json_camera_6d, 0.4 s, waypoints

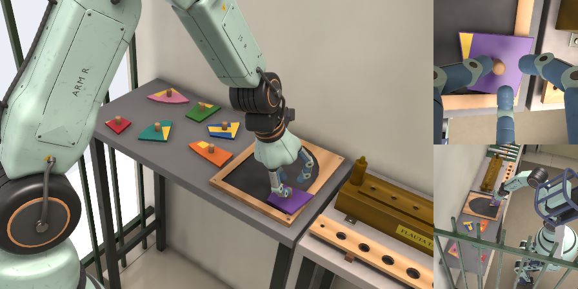R 157 79 935, 35 69 64, 53 41 -74, 30, tips 0 -23 147, 20 11 147, -20 11 147. Base. Camera 678, 6 -80 -60
{"arm": {"position": [0.157, 0.079, 0.935], "rotation": [0.770, -0.598, 0.221, 0.533, 0.414, -0.738], "gripper": 0.030, "thumb": [0.000, -0.023, 0.147], "index": [0.020, 0.011, 0.147], "middle": [-0.020, 0.011, 0.147]}, "base": [0.000, 0.000, 0.000]}

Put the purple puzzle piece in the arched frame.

{"arm": {"position": [0.156, 0.096, 0.948], "rotation": [0.770, -0.598, 0.221, 0.533, 0.414, -0.738], "gripper": 0.014, "thumb": [0.000, -0.015, 0.147], "index": [0.012, 0.007, 0.147], "middle": [-0.012, 0.007, 0.147]}, "base": [0.000, 0.000, 0.000]}
